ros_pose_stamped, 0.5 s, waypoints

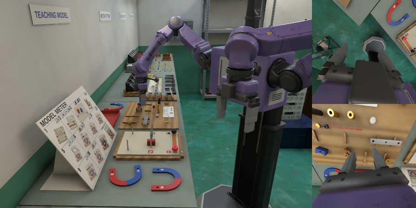R 399 -429 89, 0 1 -100, 28 96 1, 50. L 464 315 277, 0 0 -100, 0 -100 0, 94. Base. Camera 947 730 558, -45 -82 -35, -87 49 -2
right_pose: {position: {x: 0.3992, y: -0.4290, z: 0.0893}, orientation: {x: -0.142, y: -0.990, z: -0.007, w: 0.001}}
right_gripper: {position: 0.0497}
left_pose: {position: {x: 0.4636, y: 0.3148, z: 0.2770}, orientation: {x: 1.000, y: 0.000, z: 0.000, w: 0.000}}
left_gripper: {position: 0.0940}
base: {forward: 0.0000, left: 0.0000, turn_left: 0.000}

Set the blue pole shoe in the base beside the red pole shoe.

right_pose: {position: {x: 0.3389, y: -0.5930, z: 0.0545}, orientation: {x: -0.435, y: -0.900, z: -0.001, w: -0.002}}
left_pose: {position: {x: 0.4639, y: 0.3154, z: 0.2767}, orientation: {x: 1.000, y: 0.000, z: 0.000, w: 0.000}}
